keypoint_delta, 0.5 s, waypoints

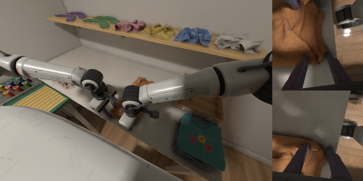R -18 482 189, -3 100 9, -48 7 -88, 50. L -141 483 256, 6 100 4, -48 6 -88, 51. Base. Head 24 49. Camera 1280, 0 76 65, 100 0 0

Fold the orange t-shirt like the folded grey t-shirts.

R502505502495500491507500513 L501505502508500513497499495 B500500500
